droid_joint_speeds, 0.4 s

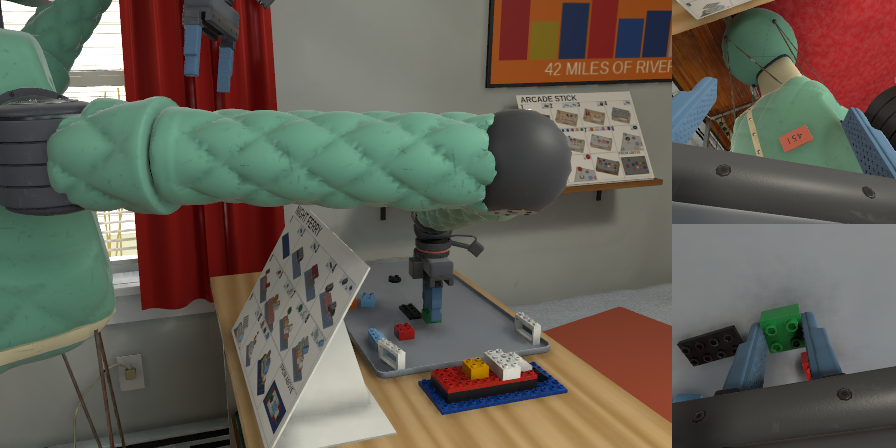R joints 92 46 -110 106 -95 71 86, 757 -209 842, 0 -1 -100, -42 -91 1, 30. L joints 142 22 -98 127 149 -65 42, 365 -90 1310, -21 -15 -97, -72 -65 26, 110. Torso joints 673. Base. Camera -41 -1020 1336, 55 79 -27, 82 -58 -2

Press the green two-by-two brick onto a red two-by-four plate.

[0.11, 0.44, -0.05, 0.35, -0.05, 0.04, -0.16, 0.81, -0.01, -0.01, -0.02, 0.02, -0.02, 0.03, 0.01, 0.00, 0.017, 0.000, 0.000, 0.000]
